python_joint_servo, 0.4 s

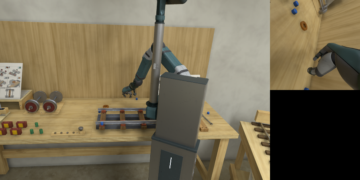R joints -65 47 106 -20 -42, 327 552 81, 48 8 -87, -14 99 1, 19, tips 15 24 124, 15 71 126, 7 44 74. Torso joints 703. Base. Camera -1091 -182 781, 84 39 -37, 44 -90 4
arm.servo_j([-1.140, 0.828, 1.848, -0.348, -0.741])
arm.gripper.move(0.019)
arm.move_thumb(0.015, 0.024, 0.124)
arm.move_index(0.015, 0.071, 0.126)
arm.move_middle(0.007, 0.044, 0.074)
torso.move(0.703)
base.move(0.000, 0.000, 0.000)

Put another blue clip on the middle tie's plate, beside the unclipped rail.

arm.servo_j([-1.003, 0.913, 1.729, -0.344, -0.822])
arm.move_thumb(0.015, 0.023, 0.125)
arm.move_middle(0.006, 0.044, 0.074)
